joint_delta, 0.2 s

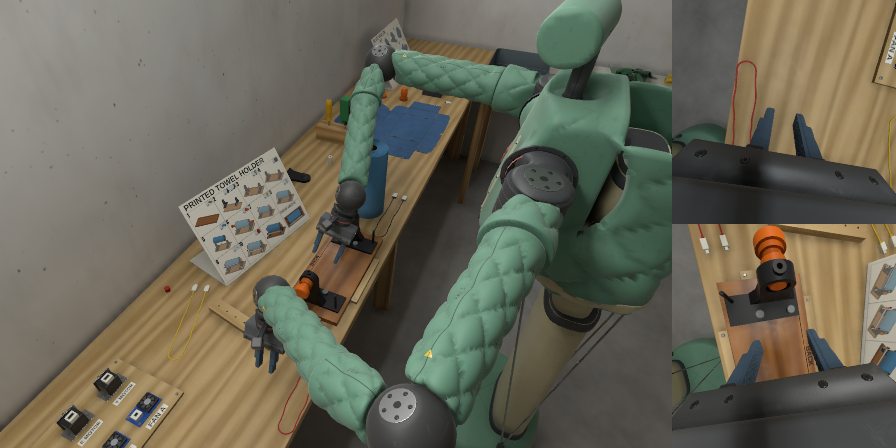R joints 92 10 -115 115 -123 52 -157, 577 231 141, 22 35 -91, 97 4 25, 62. L joints 95 85 -120 119 61 -80 -49, 552 617 119, 0 33 -94, 100 0 0, 28. Torso joints 845. Base. Camera 144 1057 1098, 32 -67 -67, -90 -43 -1

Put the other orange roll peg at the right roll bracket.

R501509500509494498503500 L502499501509497491508500 B499462500
